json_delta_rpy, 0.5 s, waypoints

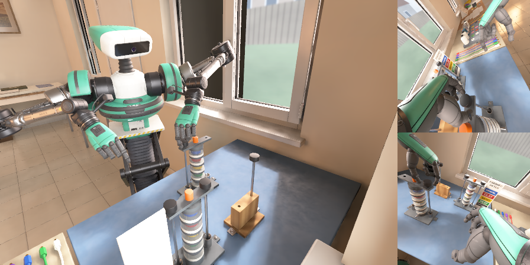R 416 -87 233, -10 31 -94, 94 34 1, 49, tips 15 3 124, 15 90 125, 6 44 75, -10 40 66, -22 39 59. L 456 135 252, -1 -1 -100, -72 69 0, 24, tips 15 -19 124, 15 -74 125, 6 -43 74, -10 -40 65, -21 -39 59. Base. Camera 1095 -56 583, -85 33 -41, 38 92 -5

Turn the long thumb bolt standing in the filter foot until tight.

{"right": {"position": {"x": 0.0, "y": -0.4, "z": 0.1}, "thumb": {"thumb_x": 0.1, "thumb_y": 0.1, "thumb_z": 0.0}, "index": {"index_x": 0.0, "index_y": 0.2, "index_z": 0.0}, "middle": {"middle_x": 0.0, "middle_y": 0.0, "middle_z": 0.1}, "ring": {"ring_x": 0.0, "ring_y": 0.0, "ring_z": -0.7}, "little": {"little_x": 0.2, "little_y": 0.1, "little_z": 0.0}}, "left": {"position": {"x": -0.5, "y": -1.3, "z": -1.9}, "rotation": {"roll": 1.0, "pitch": 0.6, "yaw": 50.3}, "thumb": {"thumb_x": 0.4, "thumb_y": -0.1, "thumb_z": 0.0}, "index": {"index_x": -0.1, "index_y": 0.5, "index_z": 0.0}, "middle": {"middle_x": -0.1, "middle_y": -0.4, "middle_z": -0.1}, "ring": {"ring_x": 0.0, "ring_y": -0.1, "ring_z": 1.1}, "little": {"little_x": 0.0, "little_y": -0.2, "little_z": 0.3}}}
